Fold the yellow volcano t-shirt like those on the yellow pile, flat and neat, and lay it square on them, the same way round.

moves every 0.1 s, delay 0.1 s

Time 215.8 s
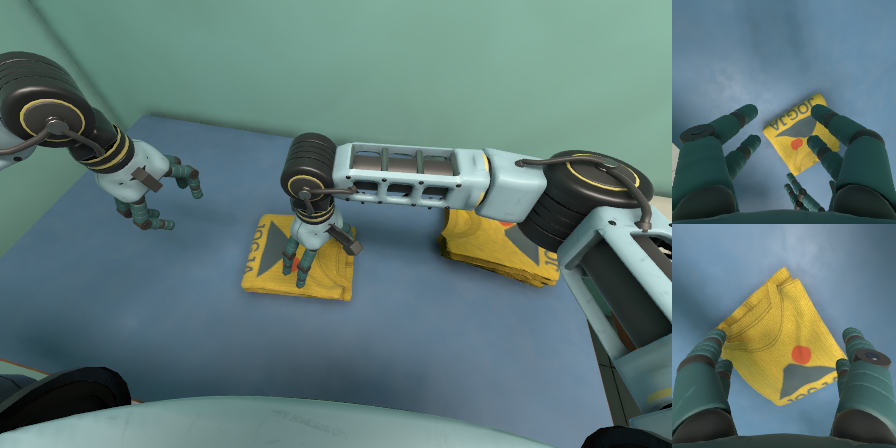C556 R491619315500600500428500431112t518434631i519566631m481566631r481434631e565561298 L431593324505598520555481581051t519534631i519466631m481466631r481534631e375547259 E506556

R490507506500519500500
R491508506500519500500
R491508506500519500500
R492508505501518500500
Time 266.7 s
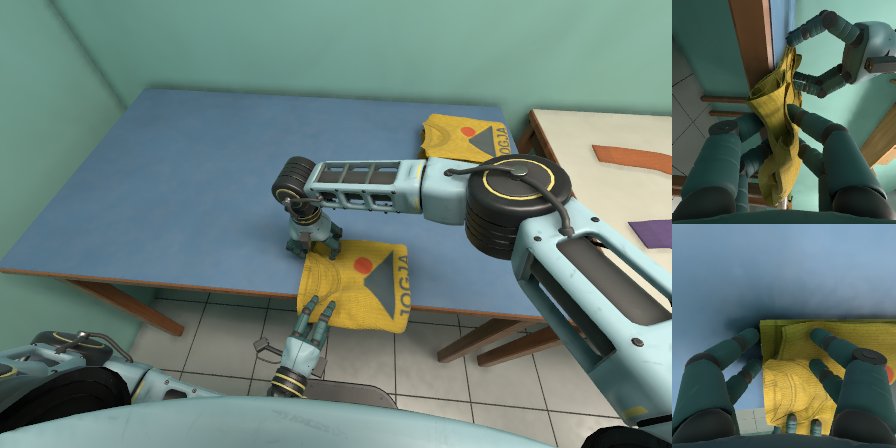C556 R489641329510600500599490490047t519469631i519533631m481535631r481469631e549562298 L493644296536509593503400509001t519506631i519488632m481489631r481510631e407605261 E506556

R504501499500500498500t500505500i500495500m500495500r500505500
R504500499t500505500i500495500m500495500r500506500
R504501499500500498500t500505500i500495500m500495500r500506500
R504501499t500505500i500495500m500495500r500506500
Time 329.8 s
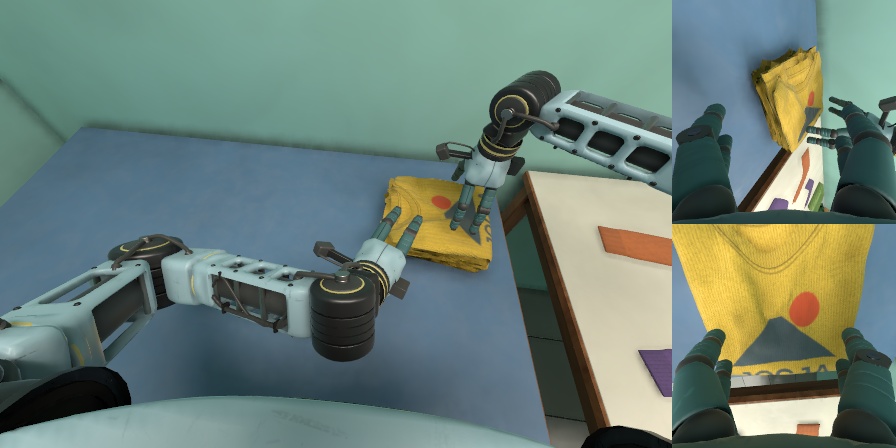C556 R566613341500600500525500597112t519434631i519566632m481566631r481433631e608549278 L523605308539563567532422554112t518566631i519434631m481434631r481566631e432594292 E506556

R499510499
R499511500
R499512499
R499513499
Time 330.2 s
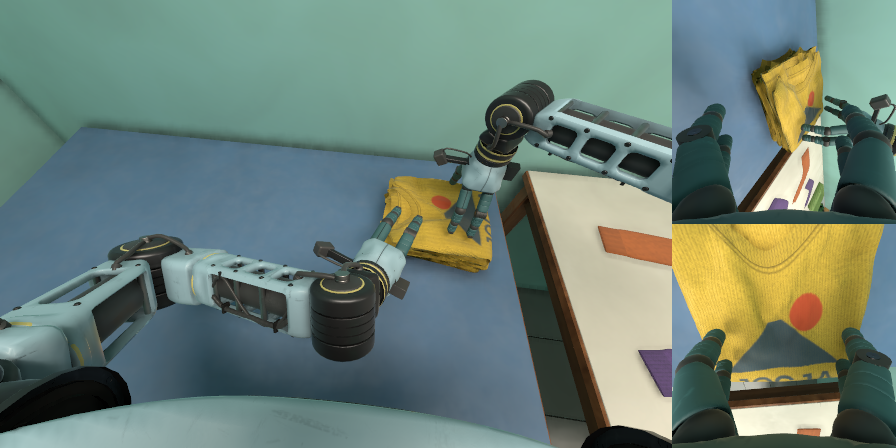C556 R566616341500600500525500597112t519434631i519566632m481566631r481433631e608550278 L523605308539563567532422554112t518566631i519434631m481434631r481566631e432594292 E506556

R499513499e498501502
R500513499
R500512499
R499511499
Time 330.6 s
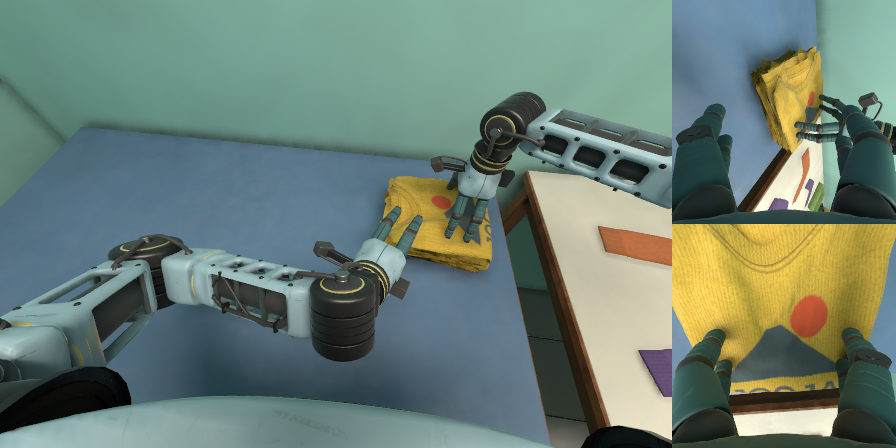C556 R566621341500600500525500597112t519434631i519566632m481566631r481433631e608551279 L523605308539563567532422554112t518566631i519434631m481434631r481566631e432594292 E506556

R499510499
R499508499
R499506499
hold
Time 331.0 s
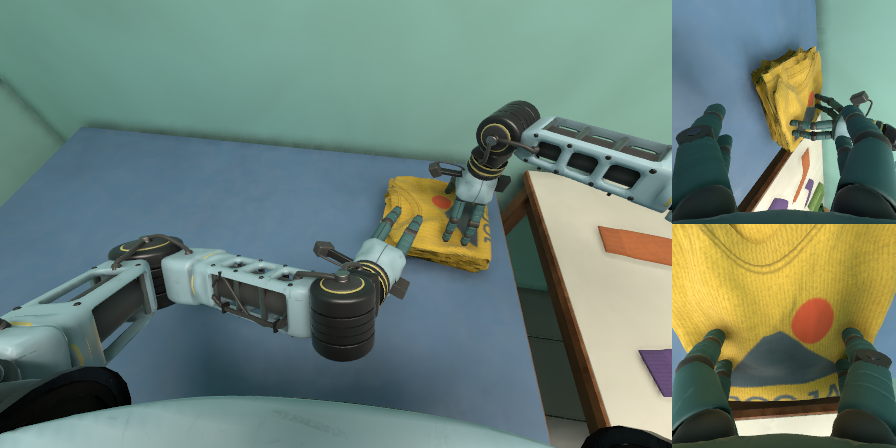C556 R566624341500600500525500597112t519434631i519566632m481566631r481433631e607552279 L523605308539563567532422554112t518566631i519434631m481434631r481566631e432594292 E506556

Ri500500499
hold
Rr500501499
Rr500501500
Rt500500501r500501500
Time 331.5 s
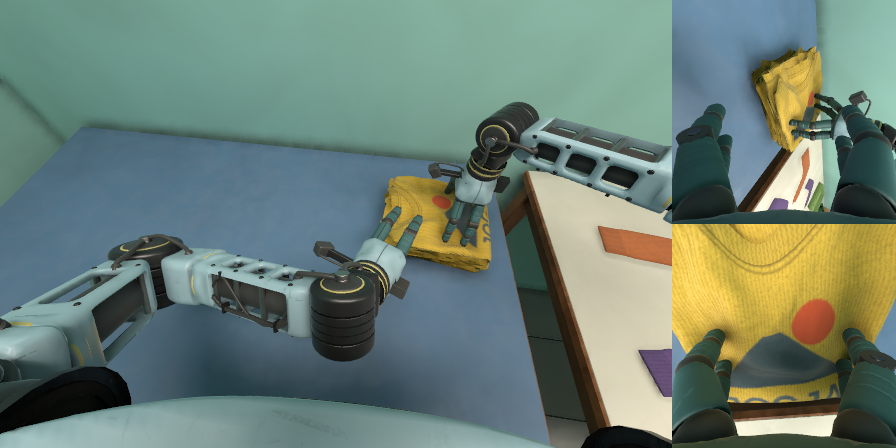C556 R566624342500600500525500597112t519434631i519566630m481566631r481433631e607552279 L523605308539563567532422554112t518566631i519434631m481434631r481566631e432594293 E506556

R500501499
Ri500500501
Rt500501500
Rr500502501
R499499499
R499497499
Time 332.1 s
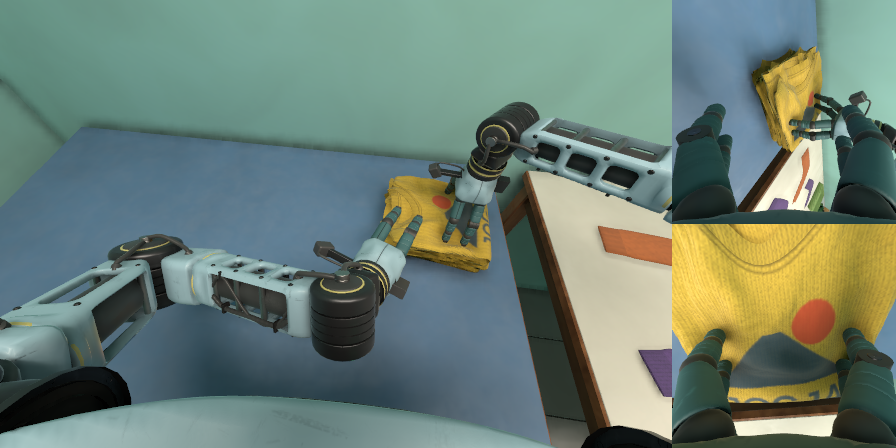C556 R566624342500600500525500597112t519434631i519566631m481566631r481434631e607552279 L523605308539563567532422554112t518566631i519434631m481434631r481566631e432594293 E506556

R499493499
R500490499
R500487499
R499485499r500499500
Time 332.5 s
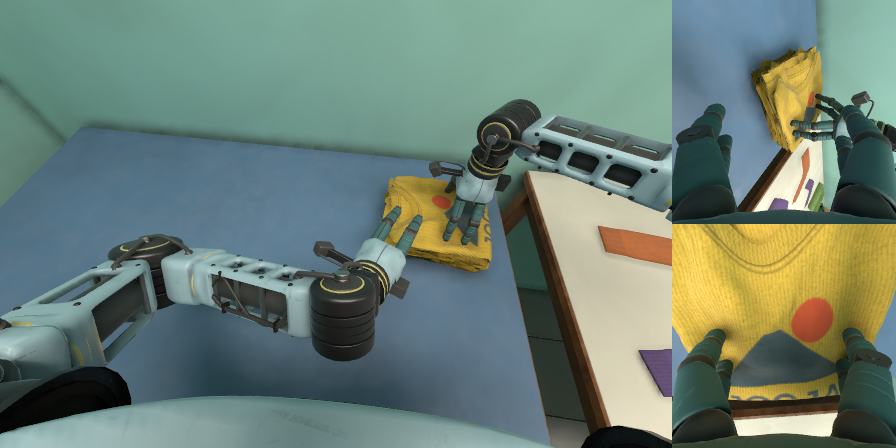C556 R566622341500600500525500597112t519434631i519566631m481566631r481435631e608551279 L523605308539563567532422554112t518566631i519434631m481434631r481566631e432594292 E506556

R499483499r500499500
R499482499
R499482499
R499483499
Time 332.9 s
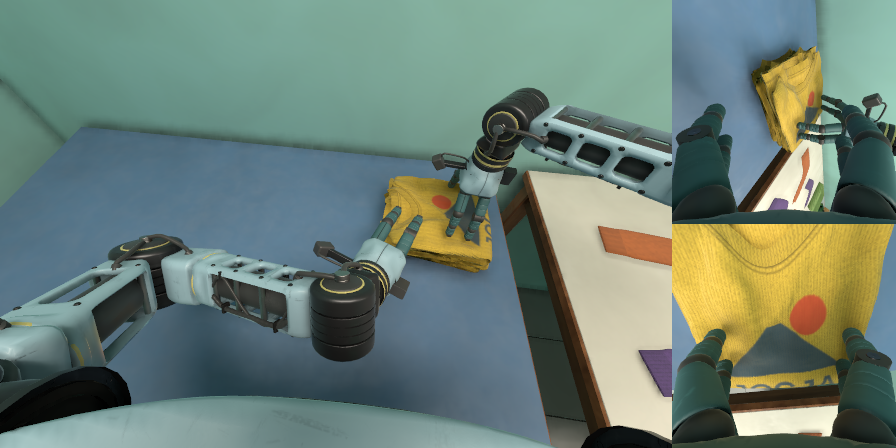C556 R566617341500600500525500597112t519434631i519566631m481566631r481434631e608550278 L523605308539563567532422554112t518566631i519434631m481434631r481566631e432594292 E506556

R499484499
R499486499
R499488499
R499490499
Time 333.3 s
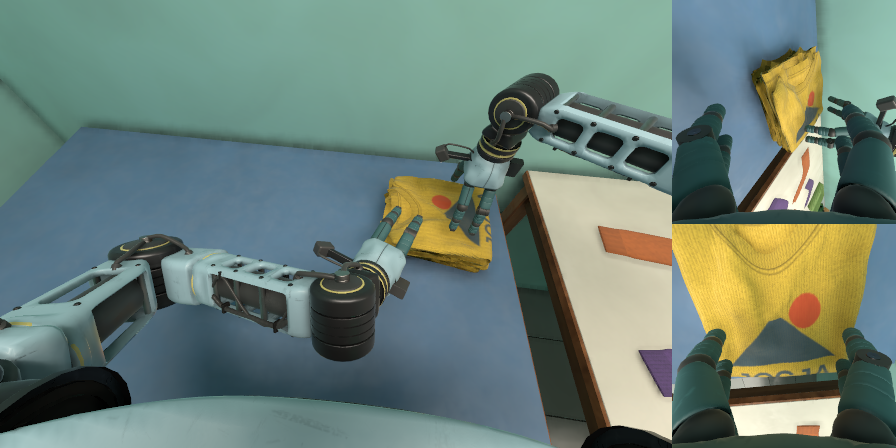C556 R566612341500600500525500597112t519434631i519566631m481566631r481434631e608548278 L523605308539563567532422554112t518566631i519434631m481434631r481566631e432594292 E506556

R499493499
hold
hold
hold
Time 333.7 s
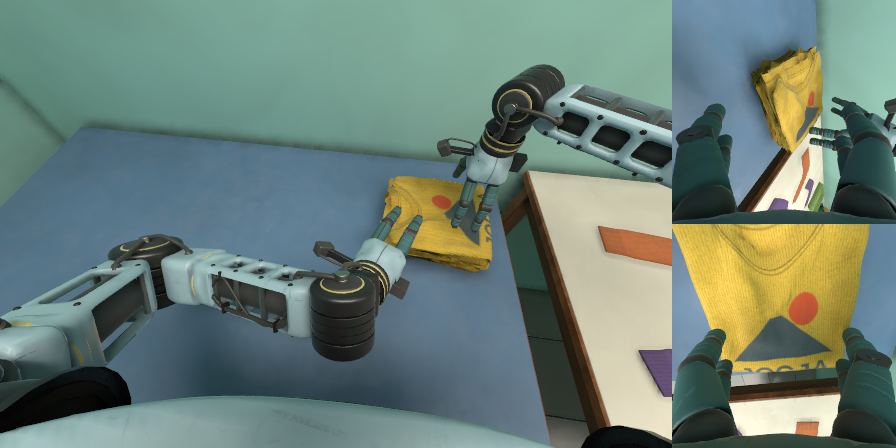C556 R566610341500600500525500597112t519434631i519566631m481566631r481434631e608547278 L523605308539563567532422554112t518566631i519434631m481434631r481566631e432594292 E506556

R497499500t500504500i500495500m500495500r500505500
R494499501t500512500i500488500m500488500r500512500
R490499502m500488500
R487500503t500511499i500490499m500489499r500510499
R485500504t500502500i500497501m500496501r500503501
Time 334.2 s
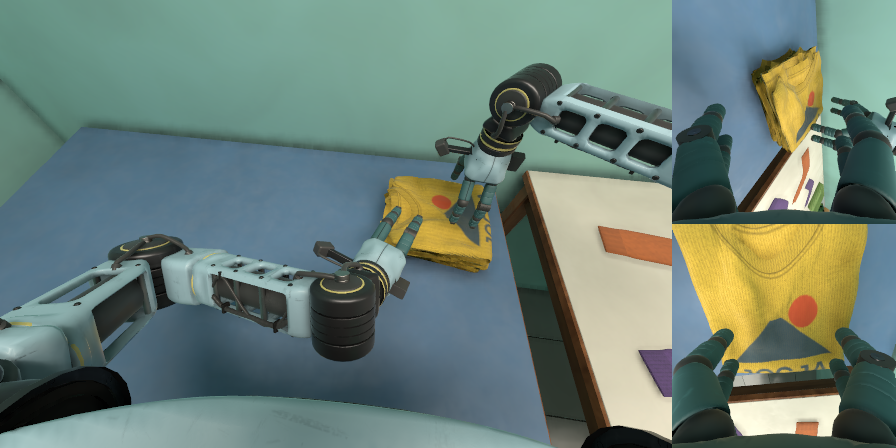C556 R564610342500600500525500597094t519445631i519556632m481555631r481444632e607547280 L523605308539563567532422554112t518566631i519434631m481434631r481566631e432594292 E506556

R484500504t500515501i500477501m500477501r500523501
R484500504t500503500i500497500m500496500r500503500
R485501504t500516500i500477499m500476499r500523499
R486502503t500496499i500506498m500507499r500494498
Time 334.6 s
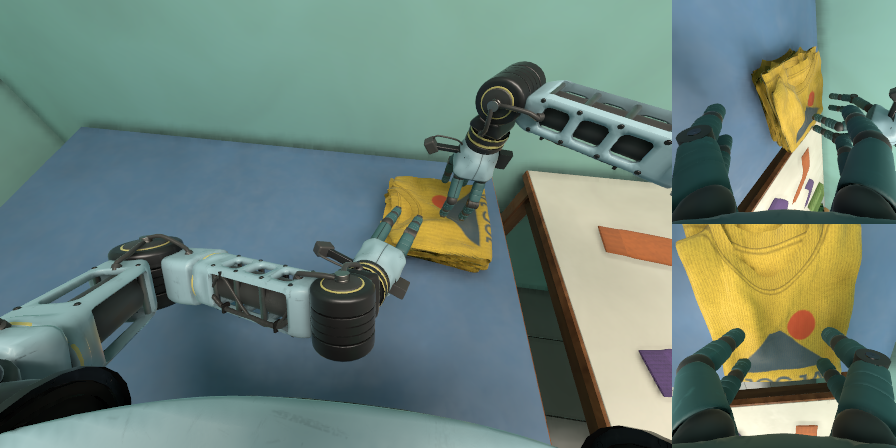C556 R559611344500600500525500597073t519455632i519544633m481542632r481456633e604548282 L523605308539563567532422554112t518566631i519434631m481434631r481566631e432594292 E506556

R487504503m500508499
R489506503
R491508502
R493509501
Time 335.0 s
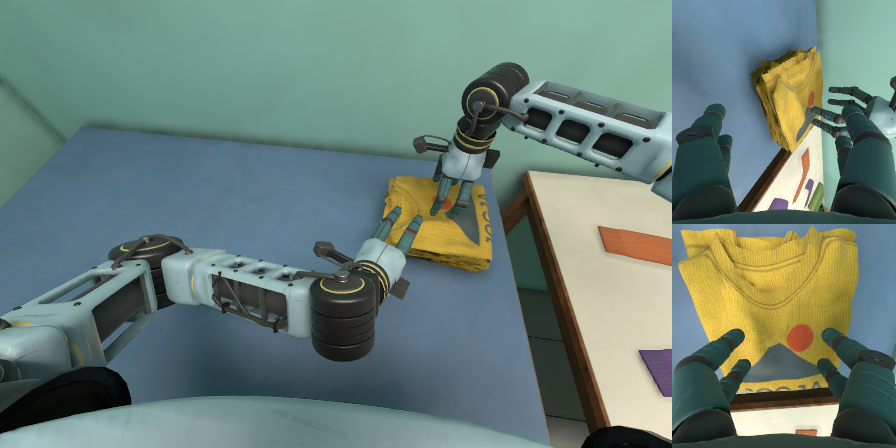C556 R555612345500600500525500597079t519452631i519547631m481547631r481453631e601549285 L523605308539563567532422554112t518566631i519434631m481434631r481566631e432594292 E506556

R494508500
R496505500
hold
hold
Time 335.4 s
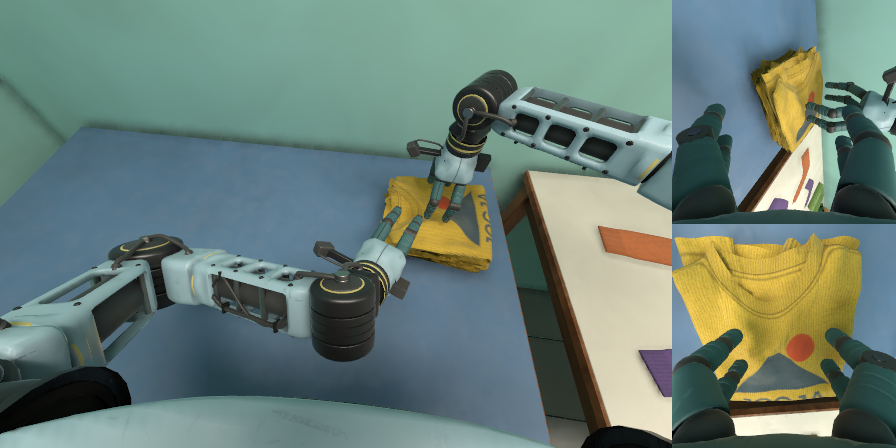C556 R554615345500600500525500597081t519451631i519549631m481549631r481451631e600550285 L523605308539563567532422554112t518566631i519434631m481434631r481566631e432594292 E506556

hold
R500501499
R500503499
R500505499
R499507499
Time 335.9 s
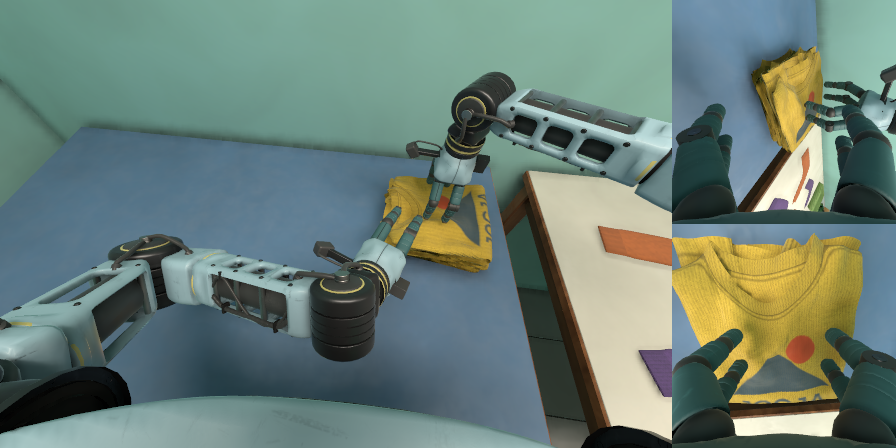C556 R554616346500600500525500597081t519451631i519549631m481549631r481451631e600550285 L523605308539563567532422554112t518566631i519434631m481434631r481566631e432594292 E506556

R499508499
R499510499
R499511499
R499511499
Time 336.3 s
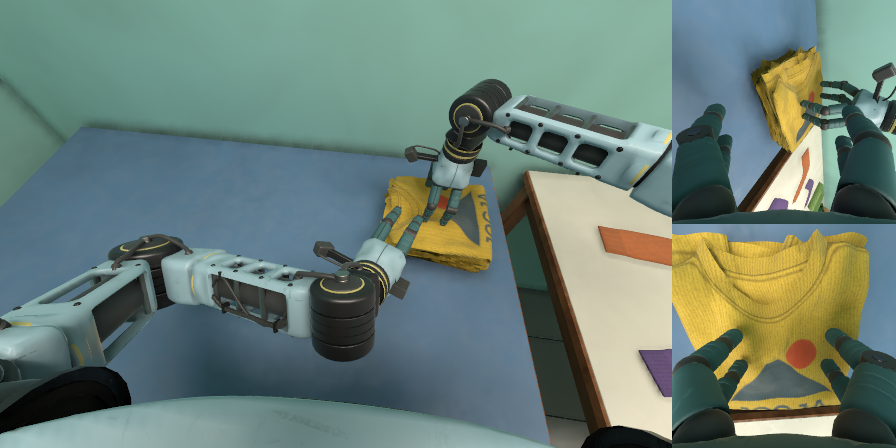C556 R554619346500600500525500597081t519451631i519549631m481549631r481451631e600551286 L523605308539563567532422554112t518566631i519434631m481434631r481566631e432594292 E506556

R500511499
R500510499
R500510499
R499509499
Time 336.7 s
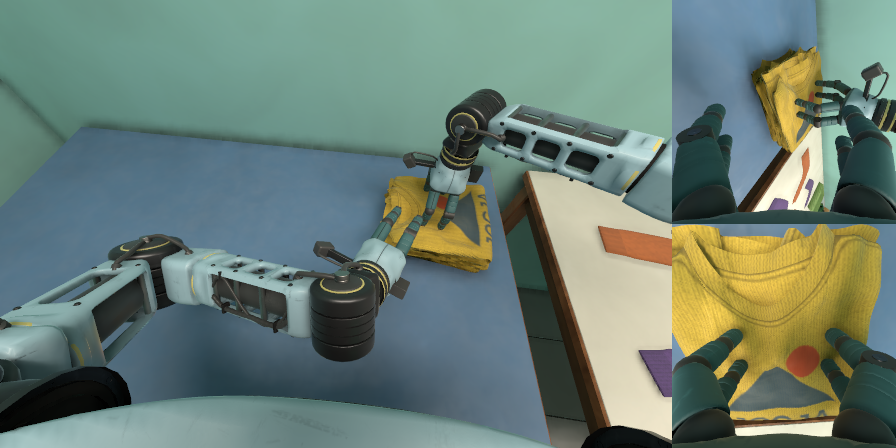C556 R554623346500600500525500597081t519451631i519549631m481549631r481451631e599553286 L523605308539563567532422554112t518566631i519434631m481434631r481566631e432594292 E506556

R499507499
R499506499
hold
hold
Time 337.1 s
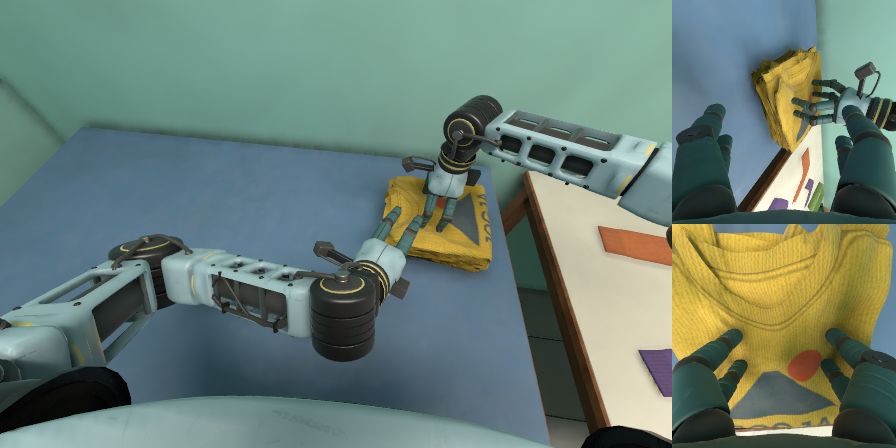C556 R554624346500600500525500597082t519451631i519549631m481549631r481451631e599554286 L523605308539563567532422554112t518566631i519434631m481434631r481566631e432594293 E506556

Rt500499500
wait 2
R500497499r500500501
R500492499
R500488499i500500501
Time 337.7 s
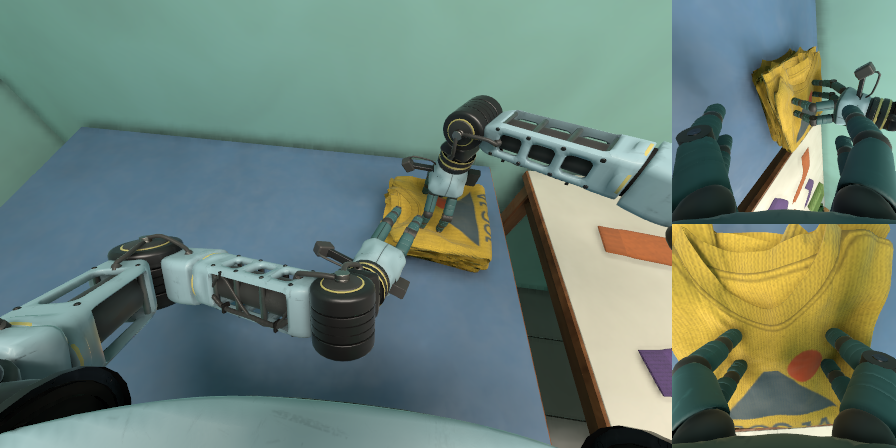C556 R554624346500600500525500597082t519451631i519549631m481549631r481451631e599553286 L523605308539563567532422554112t518566631i519434631m481434631r481566631e432594293 E506556

R499485499
R499484499
R499484498
R499484498i500500499r500500499
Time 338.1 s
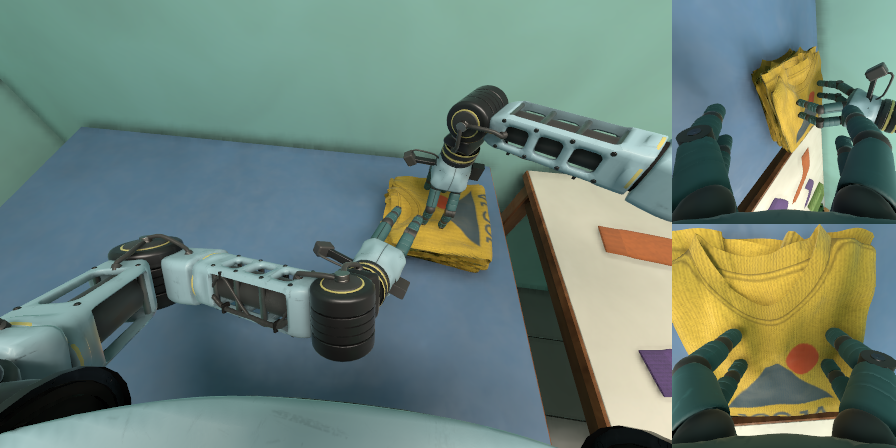C556 R554619346500600500525500597083t519450631i519549632m481549631r481451632e600552286 L523605308539563567532422554112t518566631i519434631m481434631r481566631e432594292 E506556

R499484499
R499484499
R500485499
R500489499
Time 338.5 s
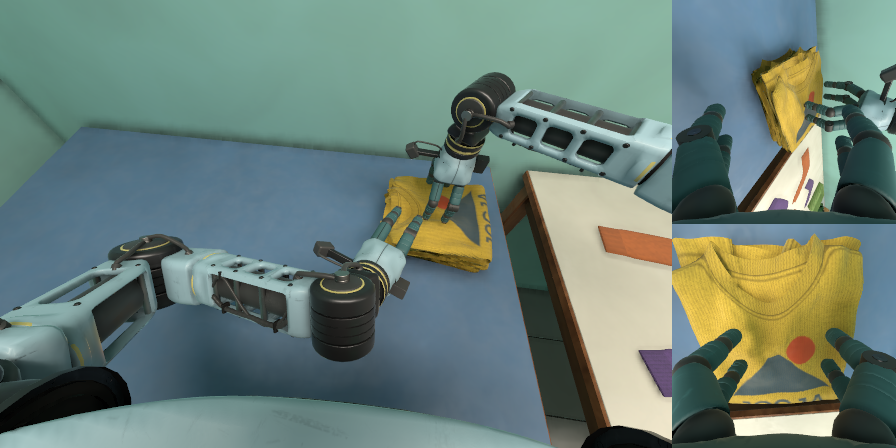C556 R554614345500600500525500597083t519450631i519549631m481549631r481451631e600550285 L523605308539563567532422554112t518566631i519434631m481434631r481566631e432594292 E506556

hold
hold
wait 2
R499496499t500489500i500512500m500512500r500488500
R498492499t500483500i500517500m500517500r500483500
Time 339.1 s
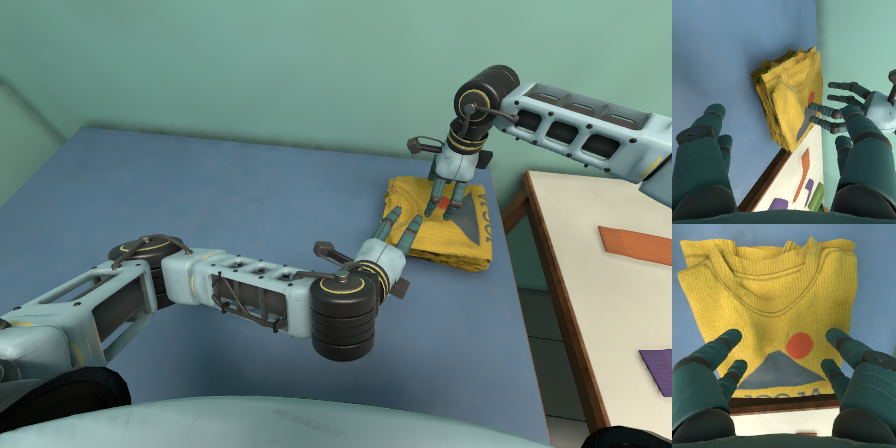C556 R554613345500600500525500597083t519450631i519549631m481549631r481451631e600549285 L523605308539563567532422554112t518566631i519434631m481434631r481566631e432594292 E506556

R498487499i500515500
R498483498
R498480498r500497500
R497477499e498487501
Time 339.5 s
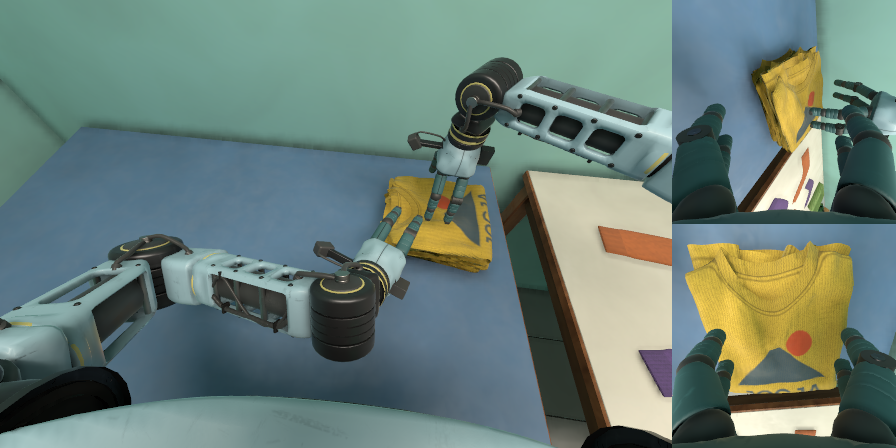C556 R553609345500600500525500597112t519434631i519566631m481566631r481434631e601547285 L523605308539563567532422554112t518566631i519434631m481434631r481566631e432594292 E506556

R497474499e497487502
R497472499
R497470499
R497469498
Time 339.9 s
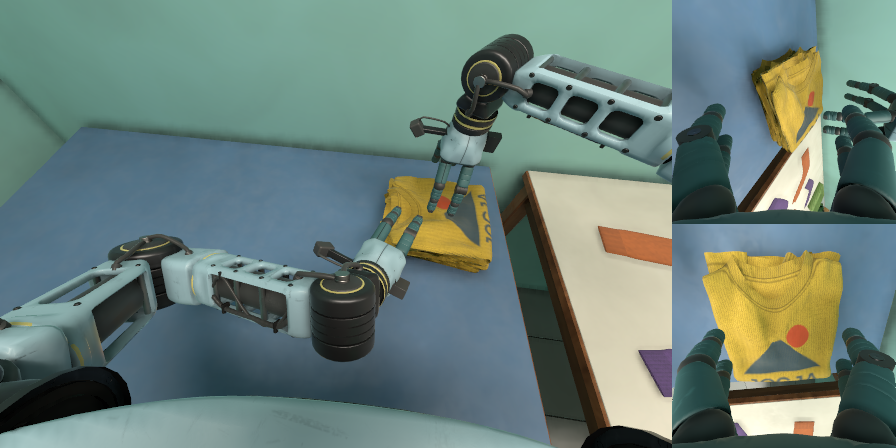C556 R553601345500600500525500597112t519433631i519566631m481566631r481434631e600543285 L523605308539563567532422554112t518566631i519434631m481434631r481566631e432594292 E506556

R496469498
R496469498
R496469499
R497470499
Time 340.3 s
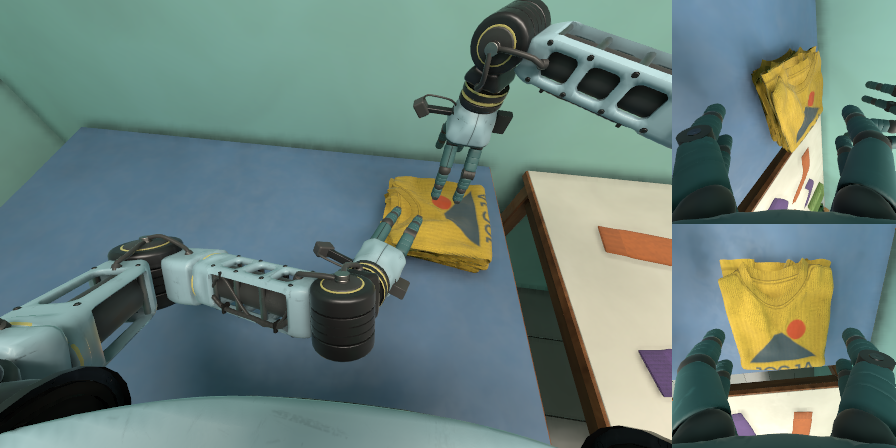C556 R552591345500600500525500597112t519433631i519566631m481566631r481434631e599540285 L523606308539563567532422554112t518566631i519434631m481434631r481566631e432594292 E506556

R497472499
R497474498
R497476498
R498479498
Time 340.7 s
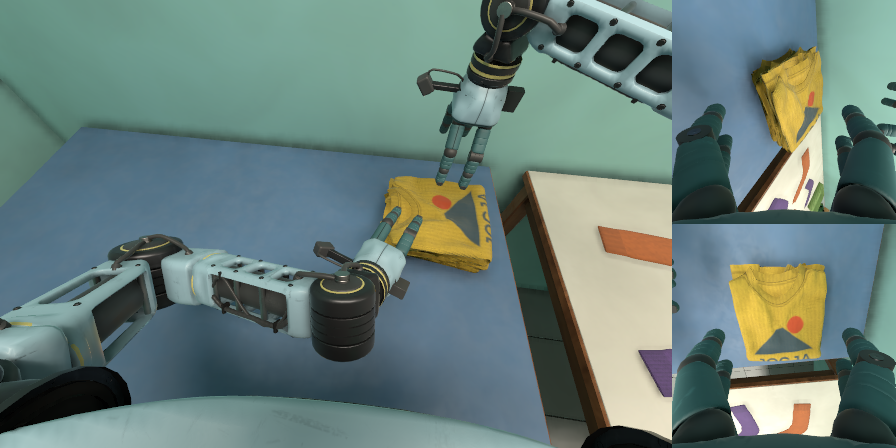C556 R551583345500600500525500597112t519433631i519566631m481566631r481434631e599537286 L523606308539563567532422554112t518566631i519434631m481434631r481566631e432594292 E506556

R498483499
R498486499
R498491499
R499495499
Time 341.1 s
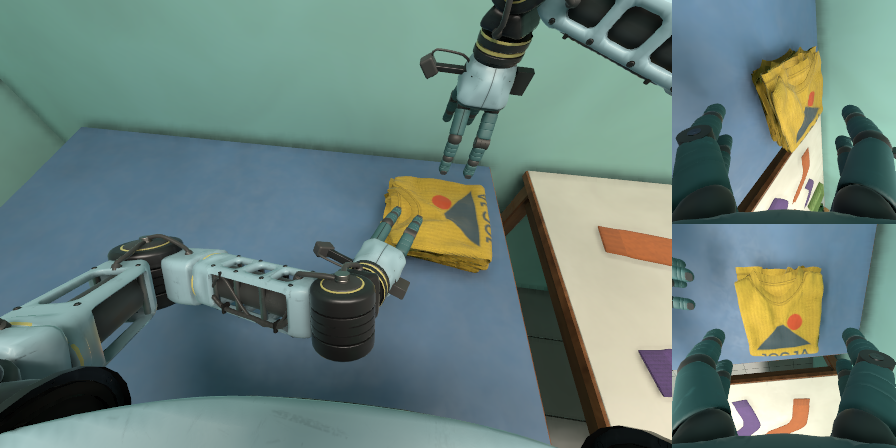C556 R550576345500600500525500597112t519433631i519566631m481566631r481434631e597534286 L523606308539563567532422554112t518566631i519434631m481434631r481566631e432594292 E506556

hold
hold
hold
B497500500
B488500500
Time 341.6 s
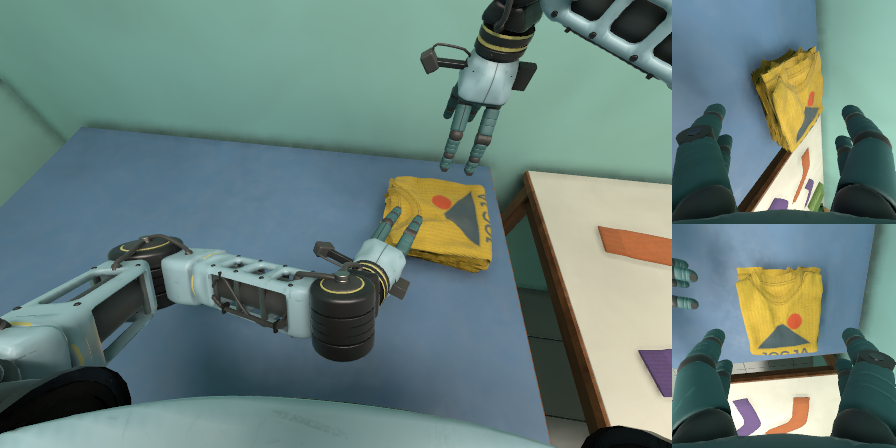C556 R550575345500600500525500597112t519433631i519566631m481566631r481434631e597534286 L523606308539563567532422554112t518566631i519434631m481434631r481566631e432594292 E506556

B474500500
B460500499
B449500499
B441500499
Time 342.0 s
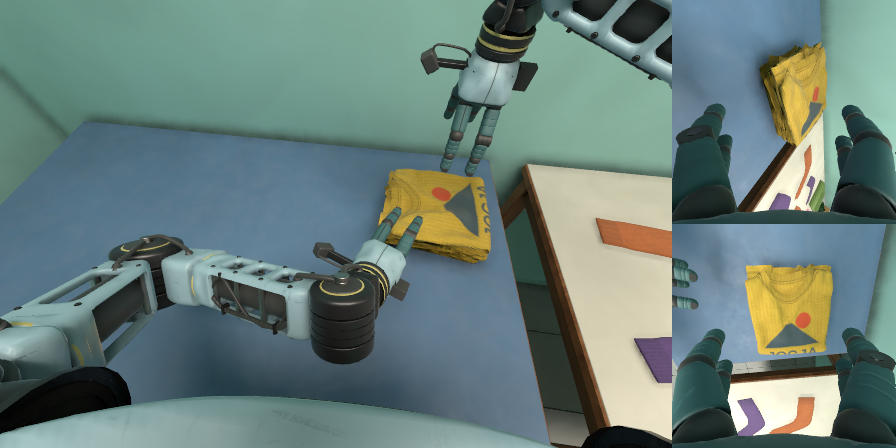C556 R550576344500600500525500597112t519433631i519566631m481566631r481434631e597534281 L523605307540563567532422554112t518566631i519434631m481434631r481566631e432594288 E506556

B436500500
B434500499
B435500499
B439500499
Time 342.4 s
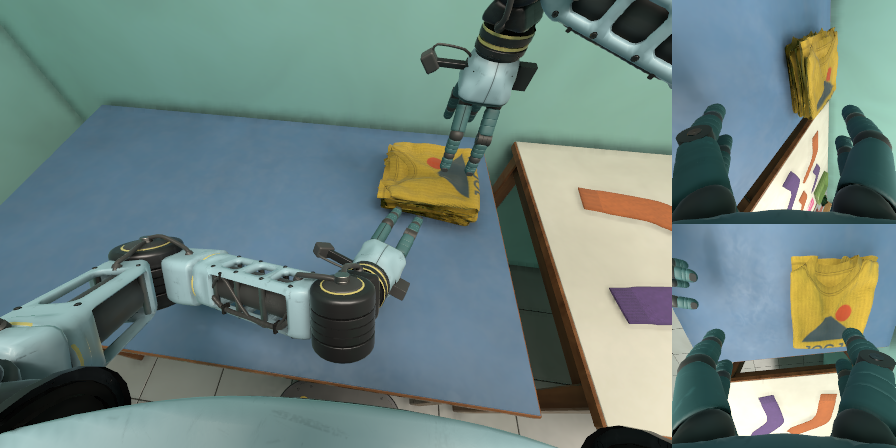C556 R550575345500600500525500597112t519433631i519566631m481566631r481434631e597534283 L523605308539563567532422554112t518566631i519434631m481434631r481566631e432594289 E506556

B446500500
B457500500
B469500500
B483500499
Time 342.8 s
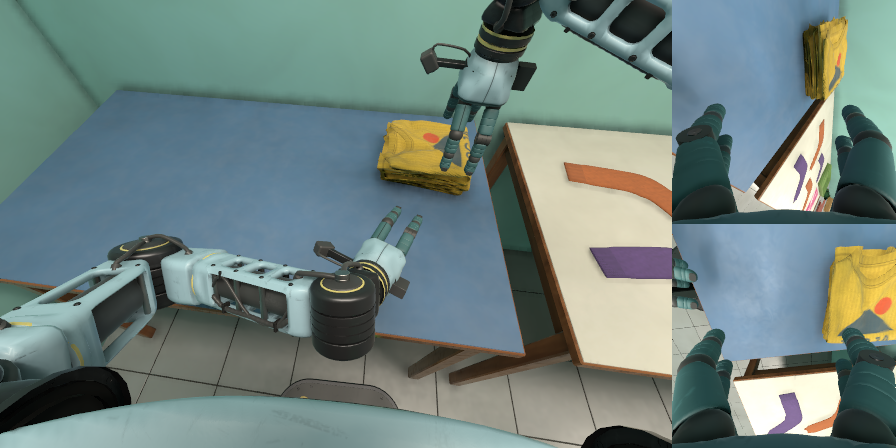C556 R551575346500600501525499597112t519433631i519566631m481566631r481434631e597534287 L523605309539563567532422554112t518566631i519434631m481434631r481566631e432594293 E506556

hold
hold
hold
hold
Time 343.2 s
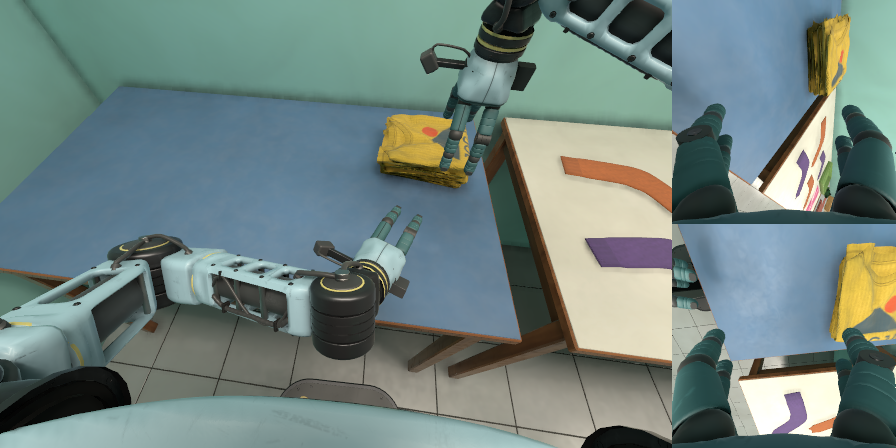C556 R550576345500600500525500597112t519433631i519566631m481566631r481434631e597534286 L523606309539563567532422554112t518566631i519434631m481434631r481566631e432594292 E506556

hold
hold
hold
hold
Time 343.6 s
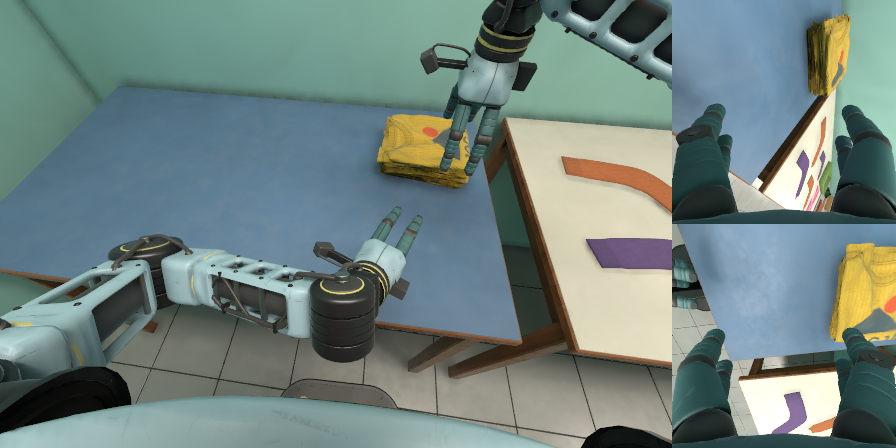C556 R550575345500600500525500597112t519433631i519566631m481566631r481434631e597534286 L523605308540563567532422554112t518566631i519434631m481434631r481566631e432594293 E506556

hold
hold
hold
hold
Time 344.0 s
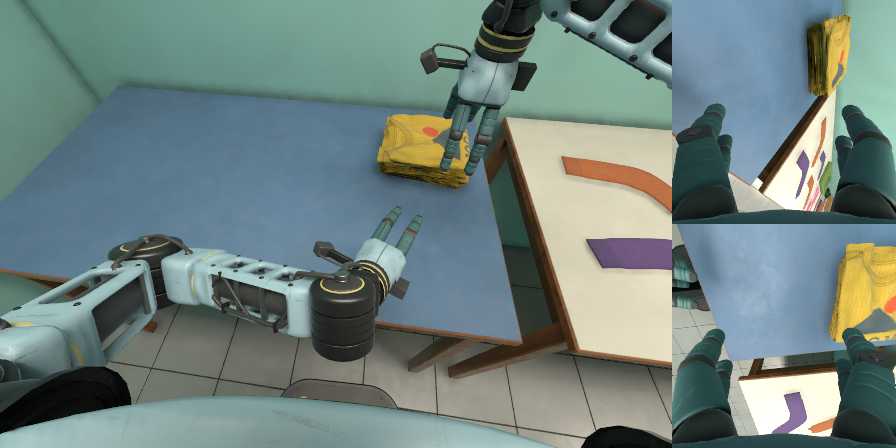C556 R550576345500600500525500597112t519433631i519566631m481566631r481434631e597534286 L523606308539563567532422554112t518566631i519434631m481434631r481566631e432594292 E506556

hold
hold
hold
hold
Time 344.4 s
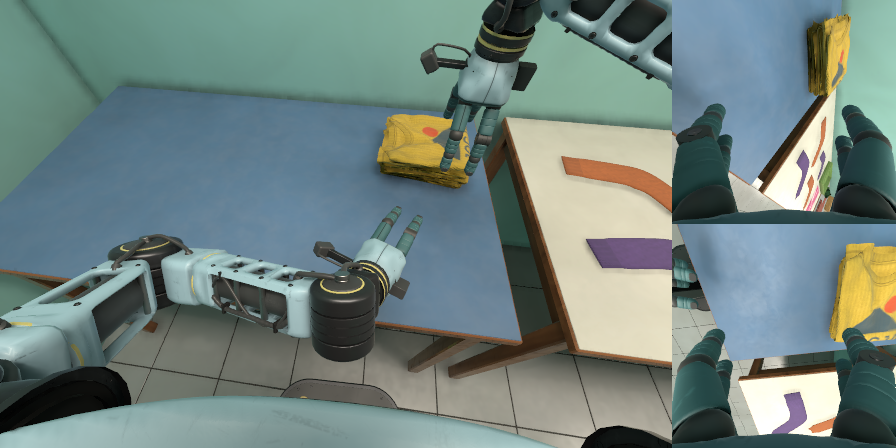C556 R550576345500600500525500597112t519433631i519566631m481566631r481434631e597534286 L523606308539563567532422554112t518566631i519434631m481434631r481566631e432594292 E506556

hold
hold
hold
hold
